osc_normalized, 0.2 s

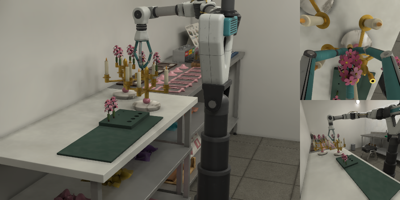R 580 -549 228, -1 -1 -100, -95 30 1, 9, tips 0 -11 199, 10 5 199, -9 5 199. Base. Camera -466 1800 728, 38 -89 -26, -92 -39 0

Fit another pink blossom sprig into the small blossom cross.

[0.000, 0.000, 0.000, 0.000, 0.000, 0.000, 1.00, 0.000, -0.010, 0.003, 0.012, 0.004, 0.003, -0.017, 0.004, 0.004, 0.000, 0.000, 0.000]
